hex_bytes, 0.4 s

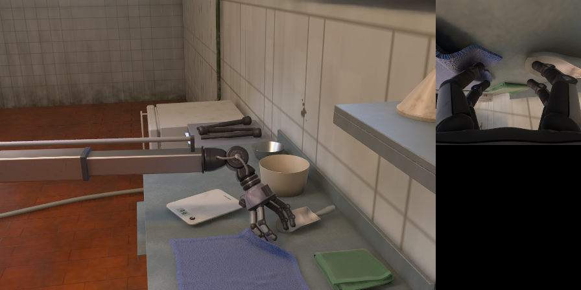R 170 685 1177, 49 76 -42, 70 -5 72, 81, tips 18 -49 147, 18 48 146, -18 44 147, -18 -44 147. Camera 713, 0 33 94, 100 1 0

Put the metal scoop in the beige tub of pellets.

8007F68017FB8028088CF8008287F78007DE7F9800800800800800800
